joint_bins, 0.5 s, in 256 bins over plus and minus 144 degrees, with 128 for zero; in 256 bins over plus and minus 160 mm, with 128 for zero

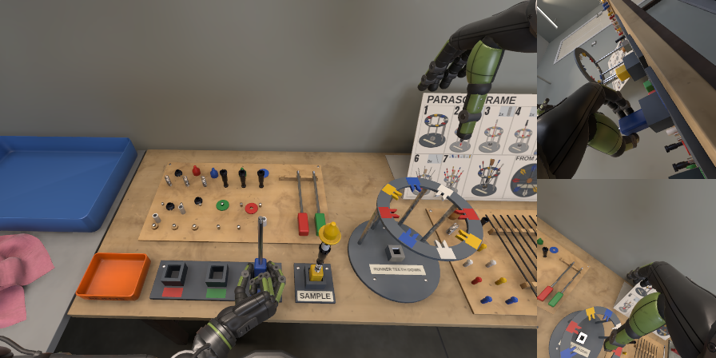R joints 108 63 -69 119 -96 98 -125, 422 -253 412, 0 0 -100, 100 0 0, 96, tips 15 -12 123, 21 106 124, 4 106 125, -13 107 122, -28 104 102. L joints 18 42 -91 122 -75 -48 17, 321 17 70, 99 -5 -14, 4 100 -6, 28, tips 14 -25 124, 24 -68 125, 6 -68 125, -10 -42 58, -22 -41 52. Torso joints 418. Base. Head 0 49. Camera 99 -1 619, 66 0 -75, 0 -100 0

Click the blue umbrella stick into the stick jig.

128 128 128 128 128 128 128 255 128 128 128 128 128 128 128 128 128 128 128 128 128 128 128 130 129 128 133 134 127 122 47 129 124 128 128 132 128 128 132 128 128 128 134 129 130 132 128 128 128 128 128 128
